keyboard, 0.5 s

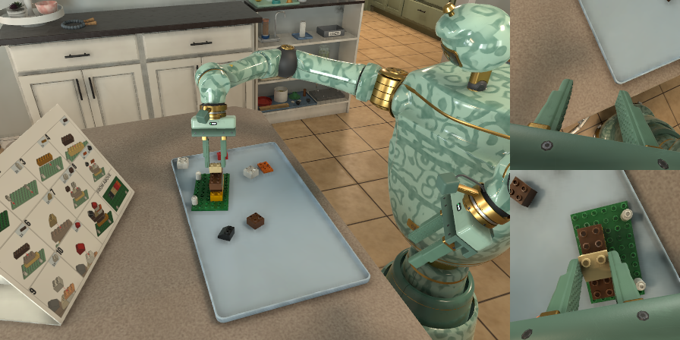R -104 603 909, 1 94 -33, -100 0 -2, 31. L 282 520 518, -55 82 16, 28 0 96, 50. Base. Camera 707, 0 57 82, 100 0 0

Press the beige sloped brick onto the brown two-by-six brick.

R> f5 k1 x30
